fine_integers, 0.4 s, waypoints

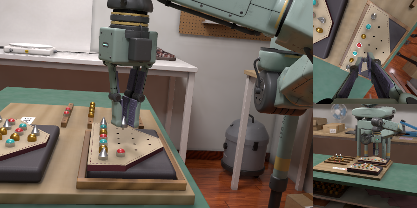R 629 208 106, -1 0 -100, -88 -47 1, 13. Camera 671 789 258, -16 -96 -21, -99 15 9
62864,20755,10646,26855,-16171,-28,1261

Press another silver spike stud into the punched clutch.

63351,22937,10469,26912,-16213,-20,0
